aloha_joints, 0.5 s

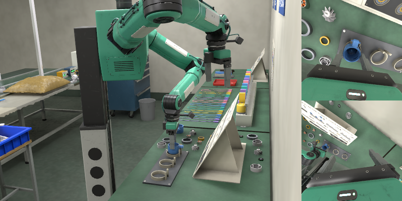R joints 134 66 -134 134 98 -75 36, 414 -303 416, 4 2 -100, 41 -91 0, 110. L joints 56 6 -117 110 -133 77 -73, 249 -51 62, 0 0 -100, -18 -98 1, 55. Torso joints 835. Base. Camera 195 -1530 684, -3 96 -26, 100 2 -5
[0.984, 0.111, -2.049, 1.922, -2.326, 1.341, -1.278, 0.50, 2.333, 1.149, -2.337, 2.340, 1.719, -1.303, 0.635, 1.00, 0.835, 0.000, 0.000, 0.000]

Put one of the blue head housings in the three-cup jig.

[0.967, 0.111, -2.063, 1.888, -2.340, 1.311, -1.294, 0.41, 2.332, 1.146, -2.337, 2.338, 1.720, -1.302, 0.634, 1.00, 0.835, 0.000, 0.000, 0.000]
